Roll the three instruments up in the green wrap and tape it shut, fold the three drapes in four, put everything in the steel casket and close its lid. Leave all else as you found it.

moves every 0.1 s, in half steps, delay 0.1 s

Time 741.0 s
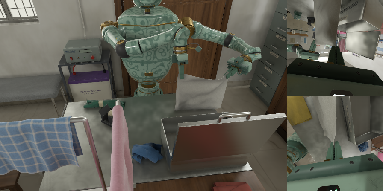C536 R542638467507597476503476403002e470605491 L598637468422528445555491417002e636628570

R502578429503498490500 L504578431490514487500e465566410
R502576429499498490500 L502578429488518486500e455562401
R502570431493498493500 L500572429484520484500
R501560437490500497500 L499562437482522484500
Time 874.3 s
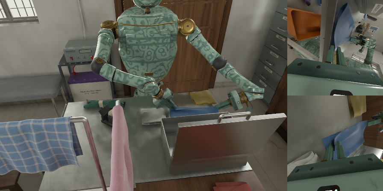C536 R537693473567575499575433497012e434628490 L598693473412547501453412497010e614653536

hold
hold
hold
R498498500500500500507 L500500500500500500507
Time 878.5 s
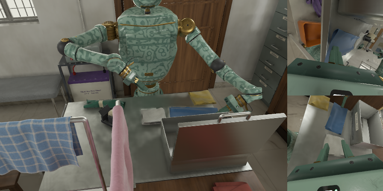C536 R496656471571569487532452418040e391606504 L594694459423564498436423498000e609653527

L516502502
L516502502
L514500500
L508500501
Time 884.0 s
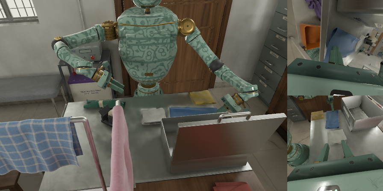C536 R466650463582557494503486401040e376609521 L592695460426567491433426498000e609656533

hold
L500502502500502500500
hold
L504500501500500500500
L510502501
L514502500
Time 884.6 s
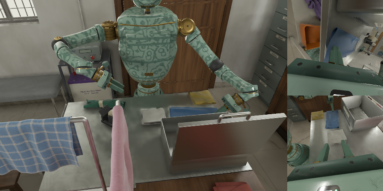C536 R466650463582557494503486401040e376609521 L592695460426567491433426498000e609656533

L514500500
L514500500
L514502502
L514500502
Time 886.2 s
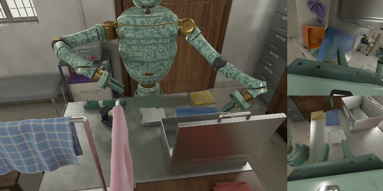C536 R466650463582557494503486401040e376609521 L602690460424564486436423498023e613652532

L533500503487484520509
L533500503487482520500
L533502501489482520506
L522514501492488513500
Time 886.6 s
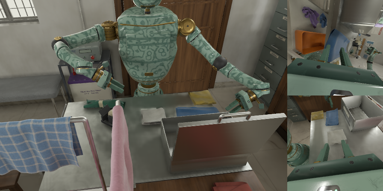C536 R466650463582557494503486401040e376609521 L609690460418551472448415498032e614653535

L510526501495494507506
L506532501497496505500
L506530501497496505500
L502520502
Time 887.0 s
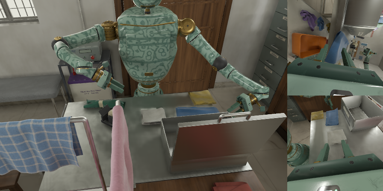C536 R466650463582557494503486401040e375609521 L613696460416542465455411499044e613652533

L500506500500498500500
hold
hold
L492506501500500500506
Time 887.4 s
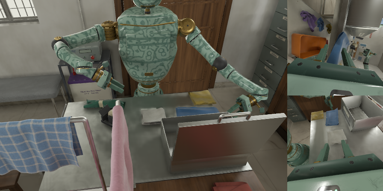C536 R466650463582557494503486401040e376609521 L613697460417541463456410499044e613652532

L484512502500500500512
L480514503
L478512501
L470508500
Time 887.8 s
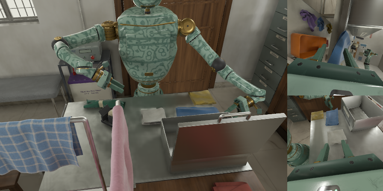C536 R466650463582557494503486401040e376609521 L609700461417541463456410499056e612654533

L462502500
L460498500500500502500
L462498500500500502495
L478494501
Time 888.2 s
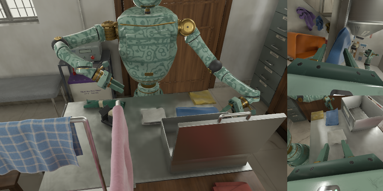C536 R466650463582557494503486401040e376609521 L601701460417541463456410499056e609660538

L494488501
L502486502500502500495
L504488501
L504488501500500500495
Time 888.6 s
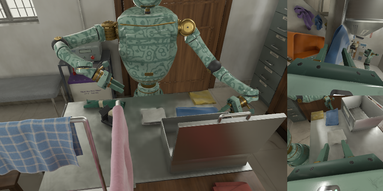C536 R466650463582557494503486401040e376609521 L600698460416541464456410499046e608661540

L506490501
L506490501500500500495
L504492499
L502494500500500500495
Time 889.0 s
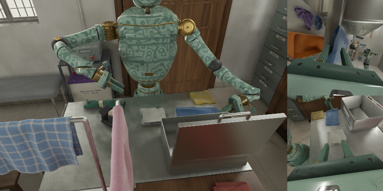C536 R466650463582557494503486401040e376609521 L601697460417542464456410499036e609660540

hold
L500500502500500500495
L500500502
L500500500500500500495
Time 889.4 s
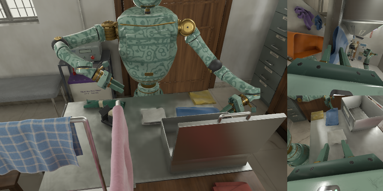C536 R466650463582557494503486401040e376609521 L601696460417542464456410499026e610660540

L500498500
L500498500500500500495
hold
L500500502500500500495
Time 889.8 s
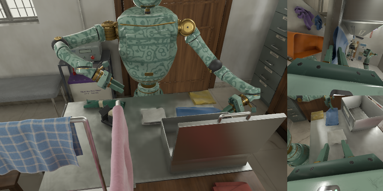C536 R466650463582557494503486401040e376609521 L601696460417542464456410498016e610660540

hold
L500498500500500500497
L500498500
L500500502500500500497
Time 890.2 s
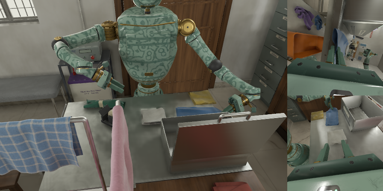C536 R466650463582557494503486401040e376609521 L601696460417542464456410498007e610660540

L500500502
hold
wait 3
L490478501500502488500e500506512
L478458501501506478500
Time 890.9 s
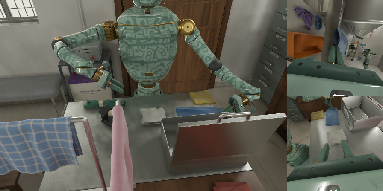C536 R466650463582557494503486401040e376609521 L602696460416541464456410498003e610660540

L474450502502506473500
L476452501502506473500
L474458502500506474500
L470464504498504474500
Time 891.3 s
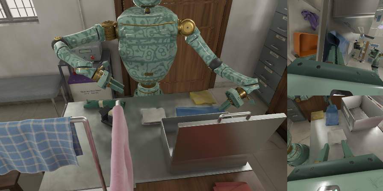C536 R466650463582557494503486401040e376609521 L597688460424555467442419499003e612660545

L466468505500504472500
L468470505500504472500
L470470502500504472500e509490495
L470470502500502472500
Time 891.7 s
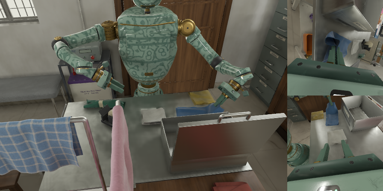C536 R466650463582557494503486401040e376609521 L590679461438572470424435501003e615658547

L468476503500502470500
L466482505497504468500
L466486505497504468500
L466486505499504468500
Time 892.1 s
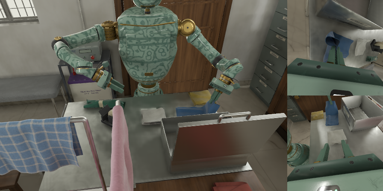C536 R466650463582557494503486401040e376609521 L583674462456585470411455503003e617655544

L466486503499504468500e497484464
L466486503499504466500e492486461
L466494505497502466500
L466502505497502468500
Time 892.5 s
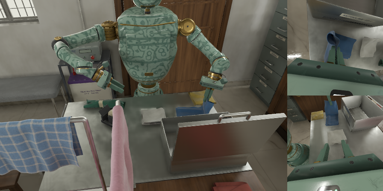C536 R466650463582557494503486401040e376609521 L575672462478593470403479506003e617651537

L466506503497504468500
L466506501497504466500
L466506503497502466500
L466506503497502468500
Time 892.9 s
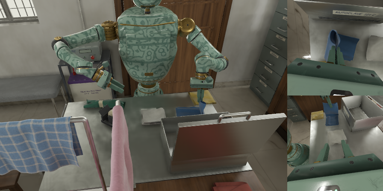C536 R466650463582557494503486401040e376609521 L568673463501595468400504509003e613649528

L470510504497504468500
L472516504498504470500e476480459
L474518504498502472500e480472456
L476518503498502472500e475472455
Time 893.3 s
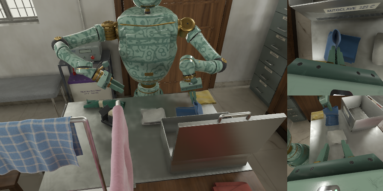C536 R466650463582557494503486401040e376609521 L561675463523591466405528510003e607646519

L474518504498504472500e469472456
L474518502496504472500e465468455
L474522504496502470500e457466452
L474526504496502470500e448466451
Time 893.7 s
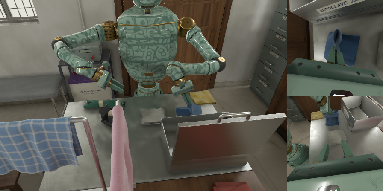C536 R466650463582557494503486401040e376609521 L555680463541583463413548512003e600640509

L476528501496502470500e441464452
L478526503496502470500e437466457
L486514502497502482500
hold
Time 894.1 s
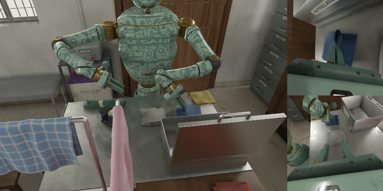C536 R466650463582557494503486401040e376609521 L550686464559570459427568510003e588632499

L502498502502500500500
hold
hold
L490514501499498494500e477496491
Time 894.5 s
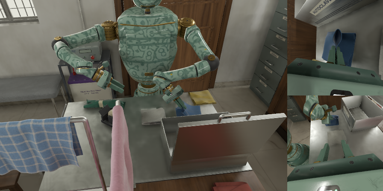C536 R466650463582557494503486401040e376609521 L550686464560568459429569511003e586632498

L484528502498498488500e458494486
L486524500499500490500e462496487
L492516501499500494500e479498493
L496514501499500496500e483498494
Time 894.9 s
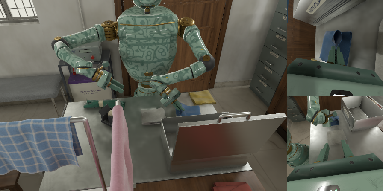C536 R466650463582557494503486401040e376609521 L548690464565565459433573510003e580631496

L494512501e483498496
L496506501500500498500
hold
hold
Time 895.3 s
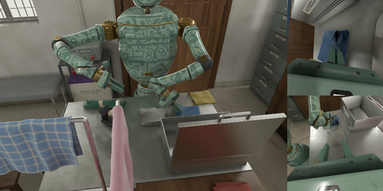C536 R466650463582557494503486401040e376609521 L546693464567562459435575509003e576631495

hold
L500498502500500500510
Le499490496
L502500502
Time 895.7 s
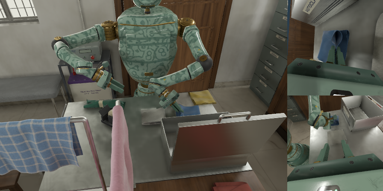C536 R466650463582557494503486401040e376609521 L546693464567562459435575509005e576630495

L498500502e493484493
L482496503e476476487
L466494503e460474486
L458494504e454482490
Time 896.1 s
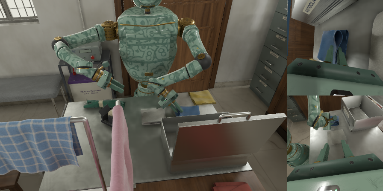C536 R466650463582557494503486401040e376609521 L544693464566562459435575510013e574627493

L458492506500502502504
L475482506504504514500
L490472503507504523504
L498468502508506529500
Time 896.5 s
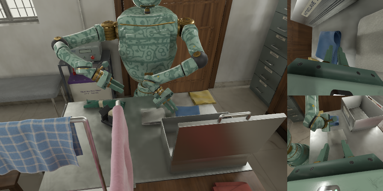C536 R466650463582557494503486401040e376609521 L537690465562567459431571512020e568624492

L500468502510508529505
L512470500512512525500
L524472499513518522505
L532474499513522522500
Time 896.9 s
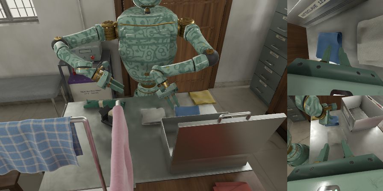C536 R466650463582557494503486401040e376609521 L538683465544581461419554523030e583622494

L534474499513522522505
L532472499513520522500e577508543
L532472499513522520505
L532474499513522520500
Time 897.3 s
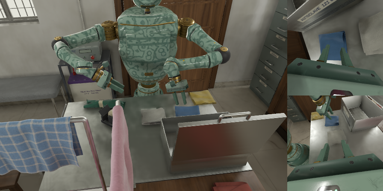C536 R466650463582557494503486401040e376609521 L545677465523591465417537541040e601623502

L530474500513520520500
L518484499508512513500
hold
L500498500
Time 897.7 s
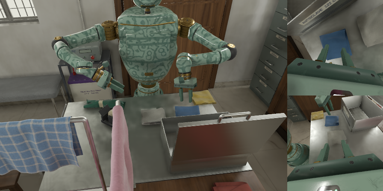C536 R467650463582557494503486401040e376609521 L550673465508595469419524553040e613622510

hold
hold
hold
hold
hold
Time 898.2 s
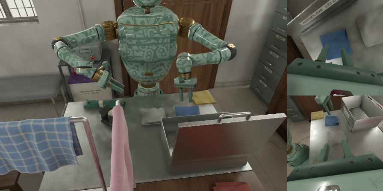C536 R466650463582557494503486401040e376609521 L550673465508595470419524553040e613622510

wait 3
Re498502500 Le500504498
hold
hold
Re498502500 Le502502498
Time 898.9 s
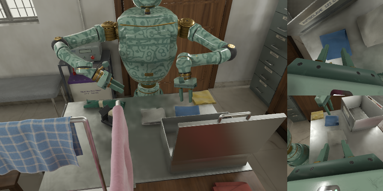C536 R466650463582557494503486401040e375609521 L550673464508595469419524553040e613623510

hold
hold
hold
Re498506500 Le501504496
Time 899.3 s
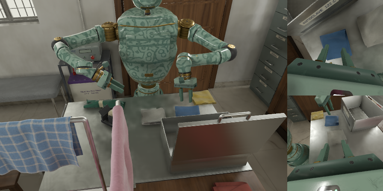C536 R466650463582557494503486401040e375610521 L550673464508595469419524553040e613623510

hold
hold
Re498504500 Le500502498
hold
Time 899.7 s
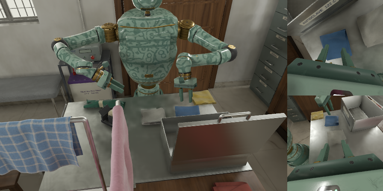C536 R466650463582557494503486401040e375610521 L550673464508595469419524553040e613624509

Re498506500 Le501504496
R500498500
Re498506498 Le501504496
hold
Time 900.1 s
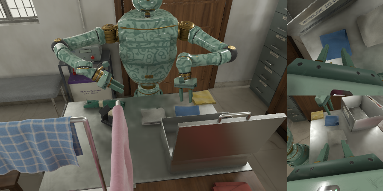C536 R466650463582557494503486401040e375612521 L550673464508595470419524553040e613625509

Re498508500 Le501504496
hold
Re498508498 Le501504496
hold
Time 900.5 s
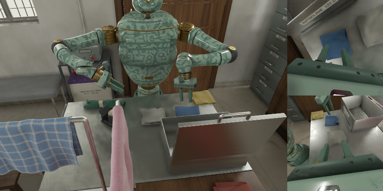C536 R466650463582557494503486401040e374613521 L550673464508595469419524553040e614625508

Re498508498 Le501504496
hold
Re498508498 Le501506494
hold
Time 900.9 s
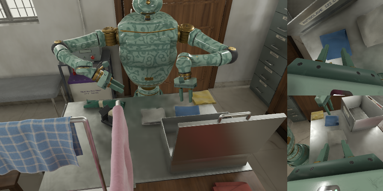C536 R466650463582557494503486401040e374614521 L551673464508595469419524553040e614626507

Re498510500 Le501504496
hold
Re498508498 Le501506494
hold
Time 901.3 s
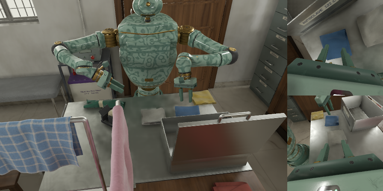C536 R466649463582557494503486401040e374616520 L550673464508595469419524553040e614627506

Re498510498 Le501504494
hold
Re498510498 Le501506496
hold
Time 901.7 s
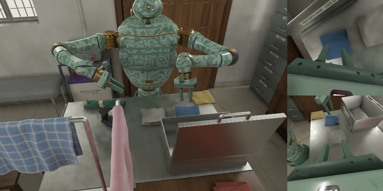C536 R466650463582557494503486401040e373617520 L551673464508595469419524553040e614628505

Re498510498 Le501504494
hold
Re498510498 Le501504494
hold
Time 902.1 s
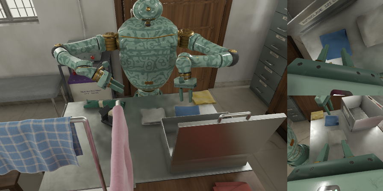C536 R466649463582557494503486401040e373619520 L550673464508595469419524553040e615628504

Re498510498 Le501506494
hold
Re498510498 Le499504496
Re498510498 Le499502496
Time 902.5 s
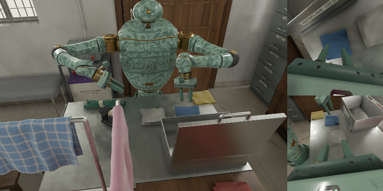C536 R466649463582557494503486401040e373621519 L551673464508595469419524553040e615629503

hold
Re498508498 Le501504494
hold
Re498510498 Le501504494
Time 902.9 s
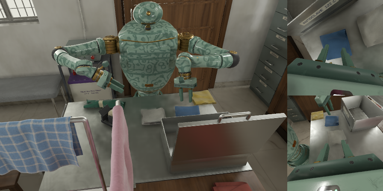C536 R466650463582557494502486401040e372622519 L551673465508595469419524553040e615630502

hold
hold
Re500508498 Le499502496
L498500502
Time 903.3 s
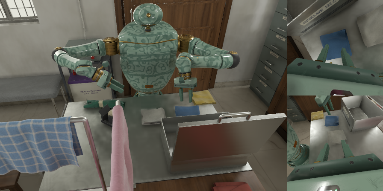C536 R466649463582557494503486401040e372624519 L551673464508595469419524553040e615630501

Re498510498 Le501504494
hold
R498500502e498510498 Le501504496
Re500508498
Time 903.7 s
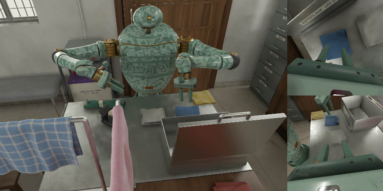C536 R466650463582557494503486401040e372626518 L550673464508595469419524553040e615631500

hold
Re500506498 Le502502498
hold
Re500508498 Le501504496
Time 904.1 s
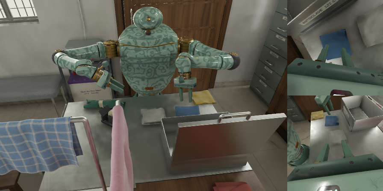C536 R466650463582557494503486401040e372627518 L550673465508595469419524553040e615631500

hold
R500500502e500506498 L500500502e501502496
Re500504498
hold
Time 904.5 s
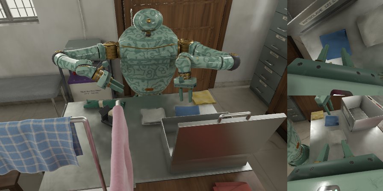C536 R466650463582557494503486401040e372628518 L550673465508595469419524553040e615632499

hold
R500500502e500506498 Le500504498
Re501506496
hold
